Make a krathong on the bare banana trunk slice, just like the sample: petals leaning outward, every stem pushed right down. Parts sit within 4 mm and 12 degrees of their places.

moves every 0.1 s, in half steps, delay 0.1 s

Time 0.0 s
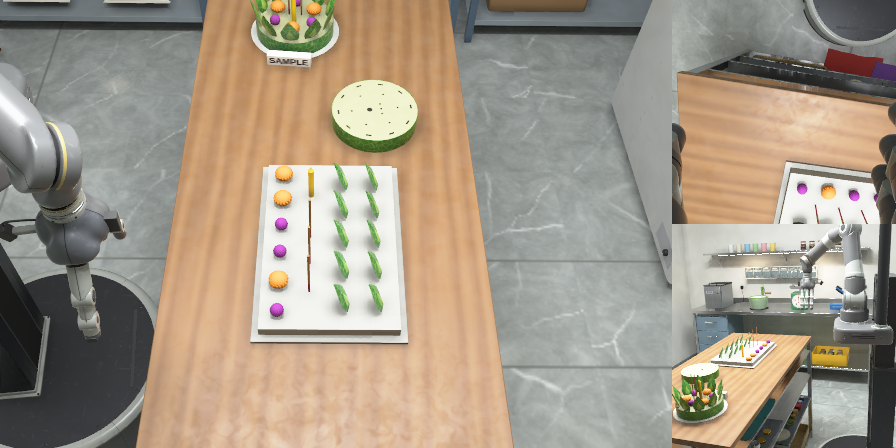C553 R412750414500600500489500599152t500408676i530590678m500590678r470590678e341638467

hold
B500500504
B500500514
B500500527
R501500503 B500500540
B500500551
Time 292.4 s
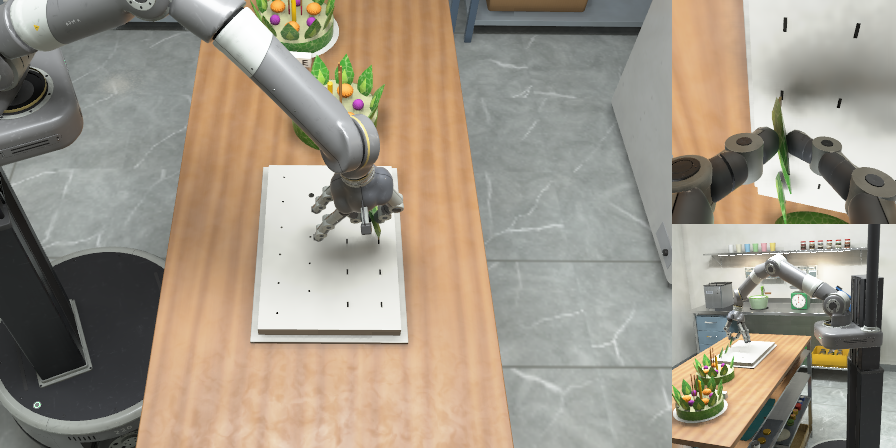C553 R524793479519596521402519500002t500484676i530603672m500510678r470607670e435681507

Ri500494503r500495503
Rr500495503
hold
Ri500498501
R500494500
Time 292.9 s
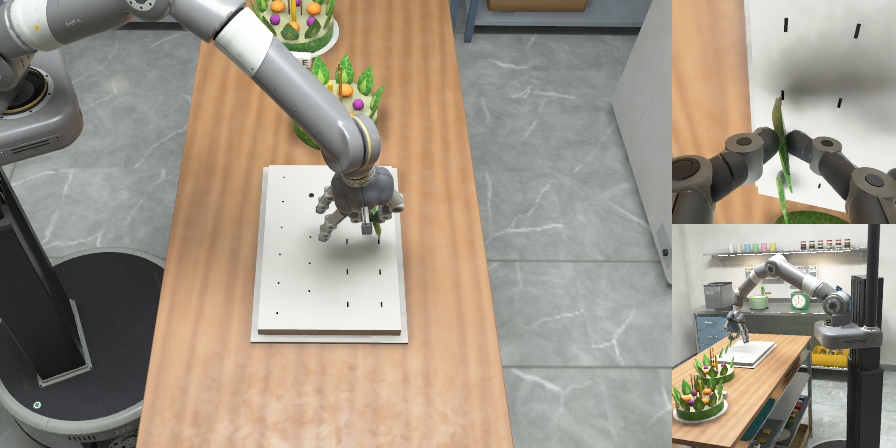C553 R524793479518596521402519500002t500484676i530597676m500510678r470601674e435681507

R500482500
R498464504
R496442509
R487432525
R475434550
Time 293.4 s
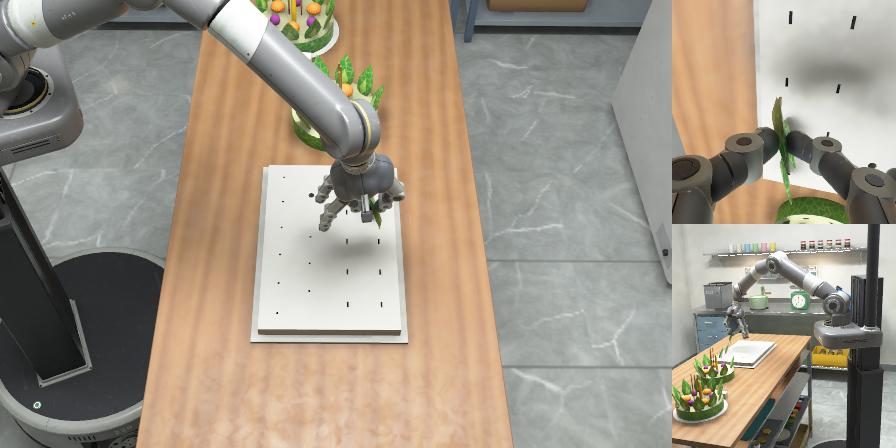C553 R523781481519596521402519500002t500484676i530595676m500510678r470601674e431674510

R465444572500498500500
R459456587e452438542
R455470594
R454480598501498503500
R452490601501496503500
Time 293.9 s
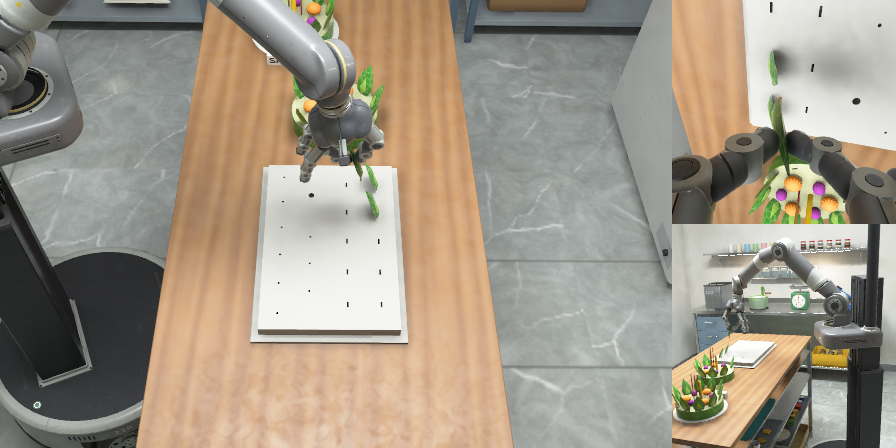C553 R511771505519596521402520499002t500484676i530595676m500510678r470601674e417657522

R453496599500496500500
R452500597
R452504597500498500500
R453510599
R453514599499496502500
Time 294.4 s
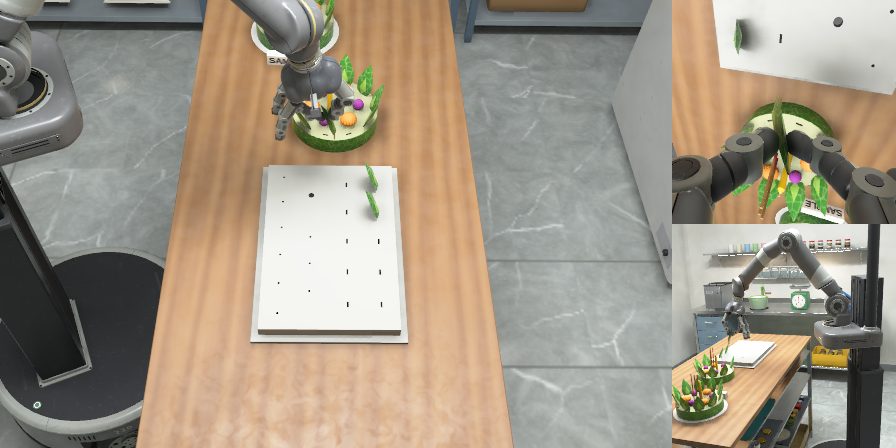C553 R498771532519596521402520497002t500484676i530595676m500510678r470601674e405649534

R454518598
R455522596502498501500
R453528595502498501500e480492524
R454534593e486496527
R460540583500498500500e496504529
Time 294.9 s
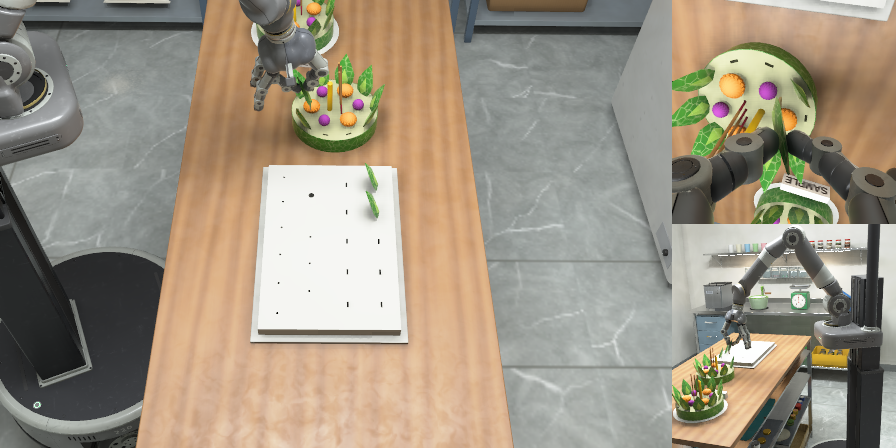C553 R485778558518596522402520495002t500484676i530595676m500510678r470601674e399646542

R469546569
R477544547500498500500
R487534523
R494520508
hold
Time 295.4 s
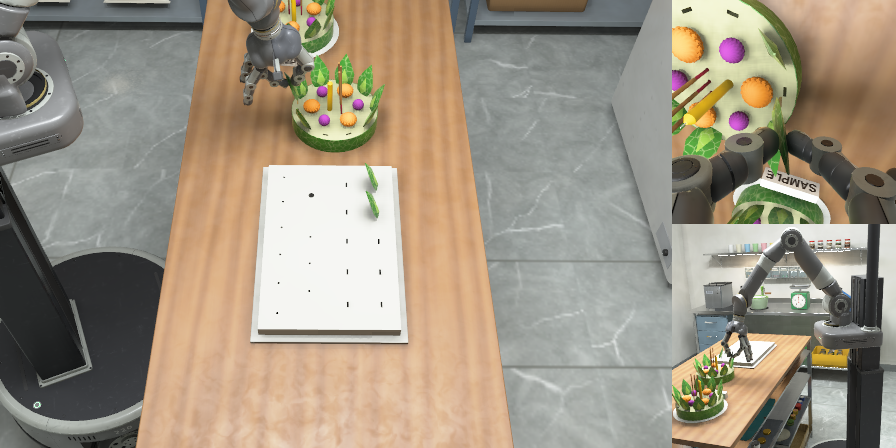C553 R480788570518596522402520494002t500484676i530595676m500510678r470601674e401649547

R500500500
hold
hold
R502504501
R502510501
R502514501
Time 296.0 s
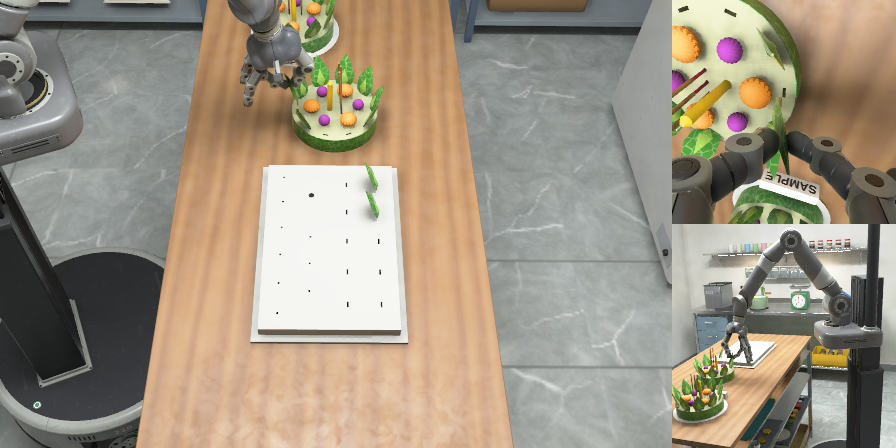C553 R480790570518596522402520494002t500484676i530595676m500510678r470601674e402649547

R500516500
R500516500
R501512498
R501510498
R500510500
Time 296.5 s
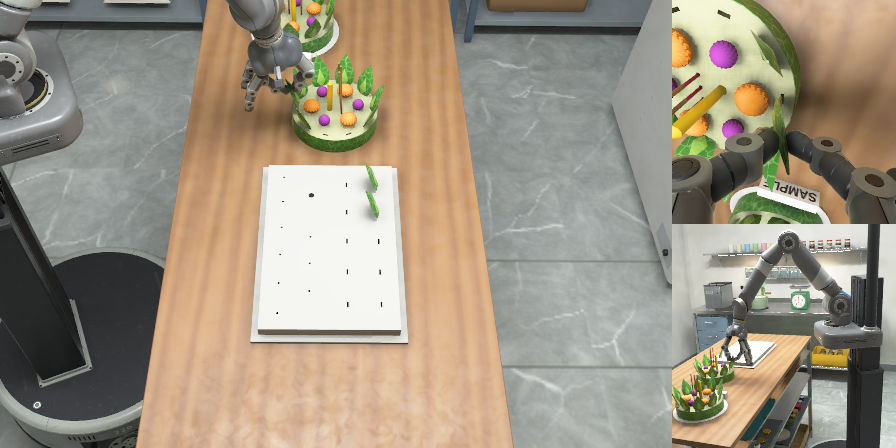C553 R480793570518596522402520494002t500484676i530595676m500510678r470601674e405651547

R500512500
R500514500
R500516500
R500516500
R500518500
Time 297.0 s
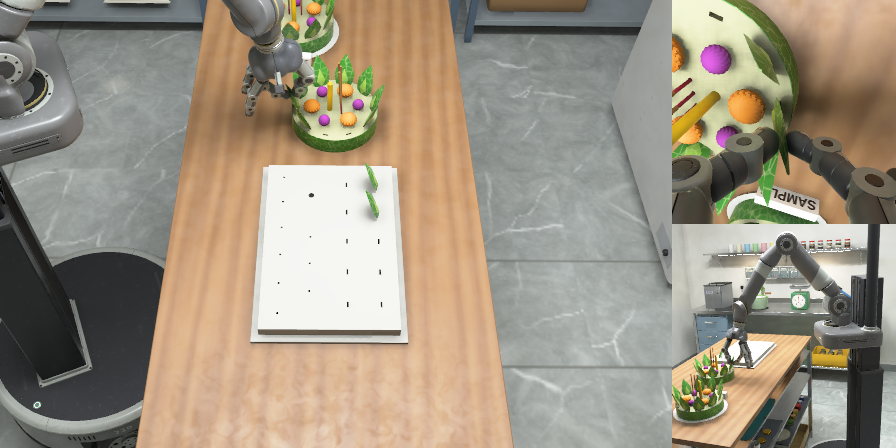C553 R480797570518596522402520494002t500484676i530595676m500510678r470601674e407653548

R500518500
R500510500
R500502500
hold
hold
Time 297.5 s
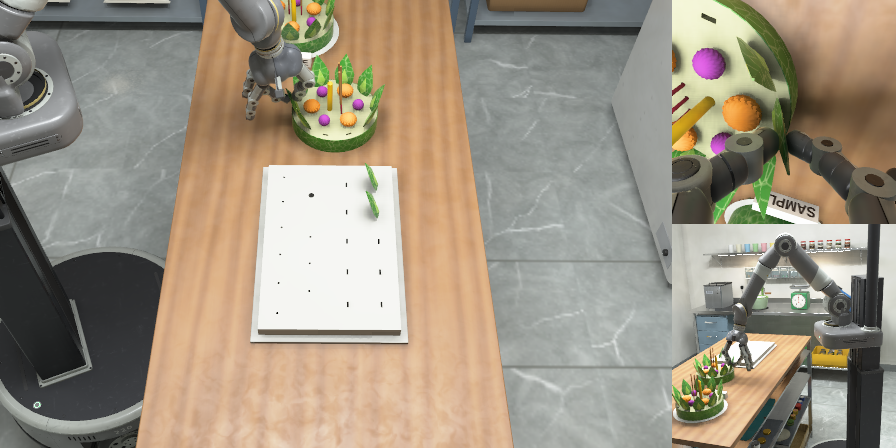C553 R480800570518596522402520494003t500484676i530595676m500511678r470601674e409654548

Rt500504499m500495498
R500500500t500499500m500499500
Rt500498500m500501500
Rt500497500m500503500
Rt500496500m500504500
Rt500492500i500508496m500510500r500507496
Ri500517490m500510500r500514491
Ri500521487r500518488
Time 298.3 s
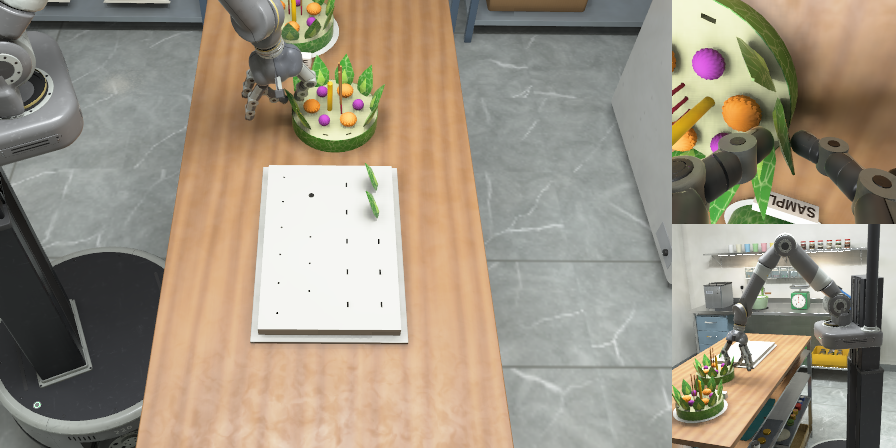C553 R480800570518596522402520494019t500477676i530603673m500520678r470607671e409654548

Ri500519487r500516488
Ri500513490
Ri500508494r500506495
Ri500504496r500503497
R500494500i500502498r500502498
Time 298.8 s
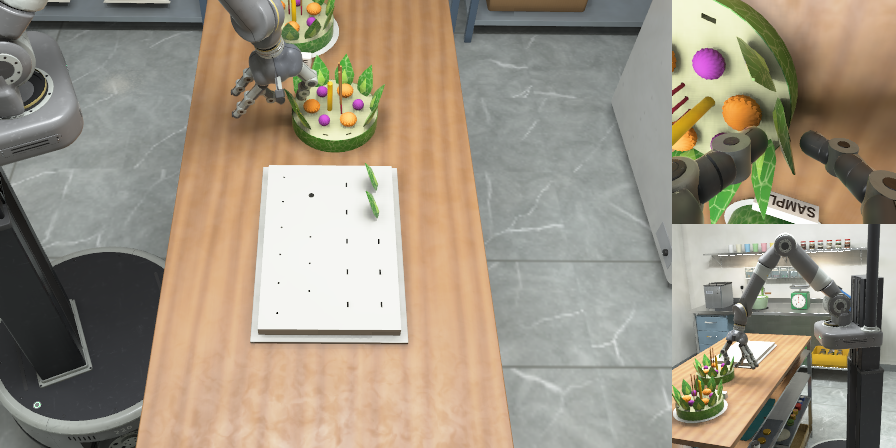C553 R480800570518596522402520494025t500475676i530624658m500523678r470624658e409654548

R498484499i500502498r500501499
R497468497r500504496
R497450492
R505440478
R516440459
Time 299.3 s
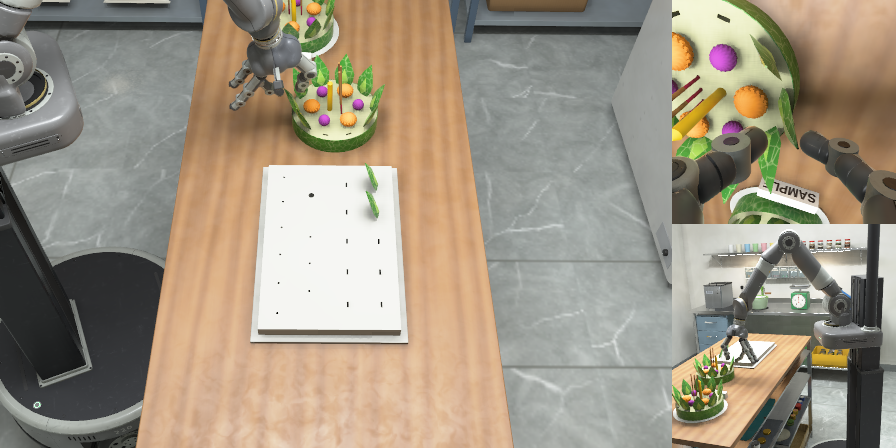C553 R480789568519596522402520494025t500475676i530623659m500523678r470622659e402649546

R530448439
R540458421499502502500
R545470415e516502464
R548482414500502500500
R549490410500504500500
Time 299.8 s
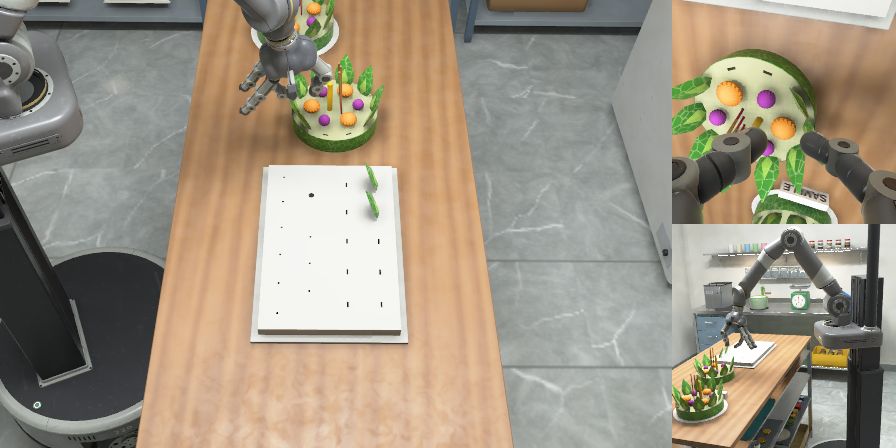C553 R491779547518596521402520495025t500475676i530623659m500523678r470622660e404648538

R551496411
R550500413500502500500
R550504413
R550508413500504500500
R550512413
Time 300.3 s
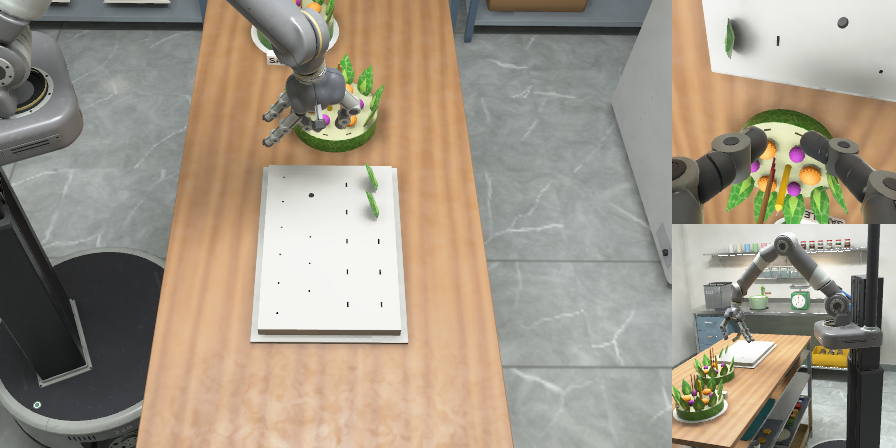C553 R505779523518596521402519498025t500475676i530623659m500523678r470622660e415655530

R549516415
R549520415501502498500
R546522422501504498500
R538524436
R527524455
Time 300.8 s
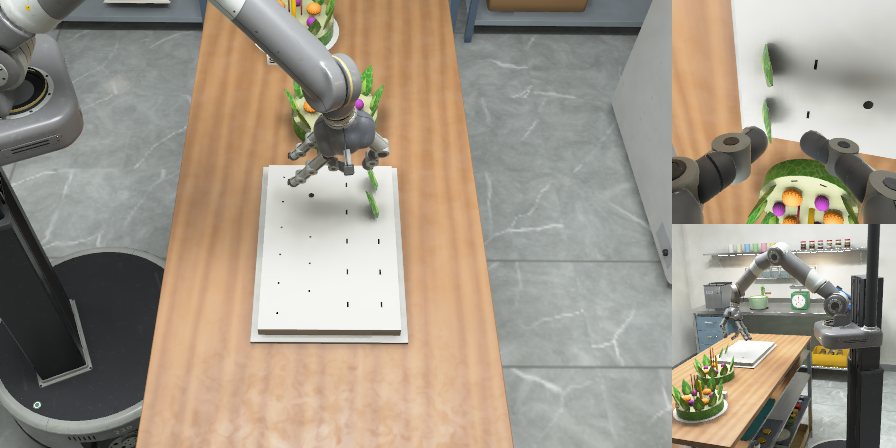C553 R518785501518596521402518499025t500475676i530623659m500523678r470622660e427668520

R516520474e514520478
R507512490
R502504496
hold
hold
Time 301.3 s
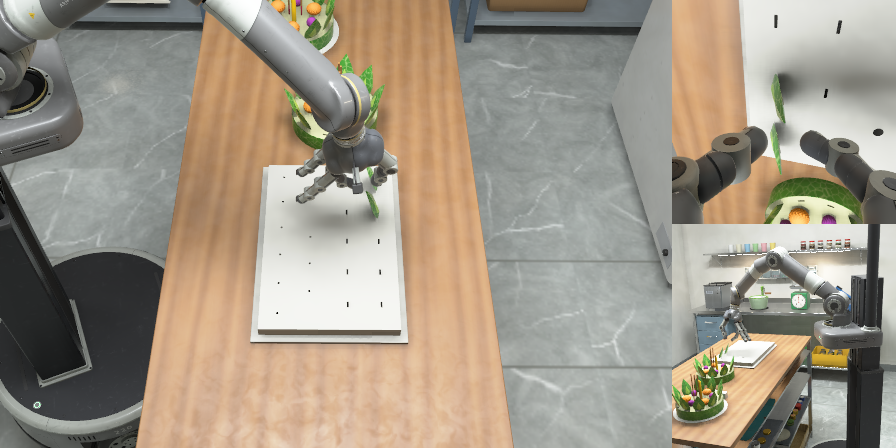C553 R520788497519596521402519500025t500475676i530623659m500523678r470622660e429671517

R502506501
R504516502
R505530502499502502500
R510540502
R513546501
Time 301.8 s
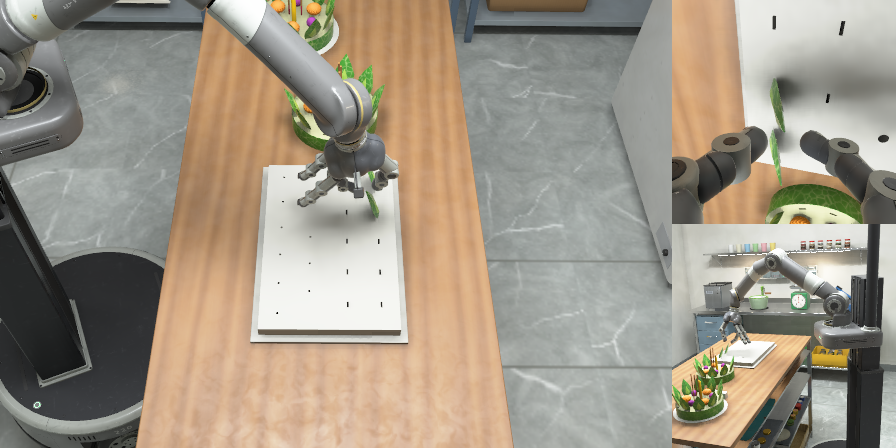C553 R521794498518596521402518500025t500475676i530623659m500523678r470622660e432675517

R513544499
R509534500
R504520500
R503510499
hold
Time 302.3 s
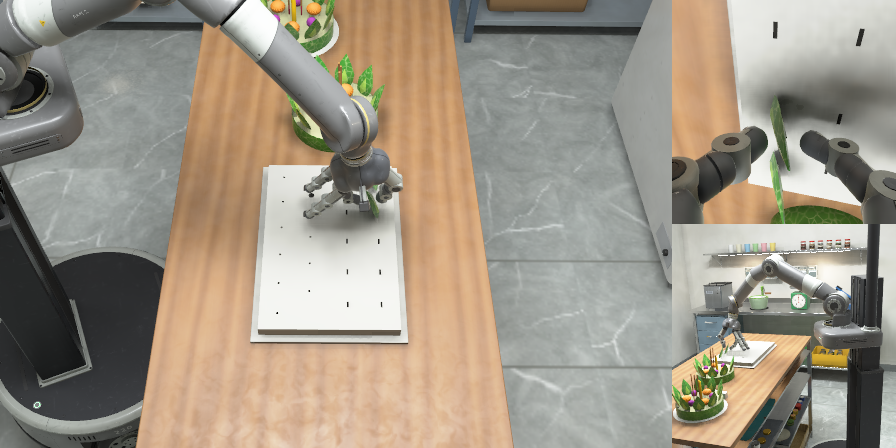C553 R524802498518596520402518500025t500475676i530623659m500523678r470622660e436680516

hold
Rt500504500i500502498m500495500r500503497
Rt500505500
Rm500495500
Rt500505500i500502498m500494500
Rt500505500m500495500
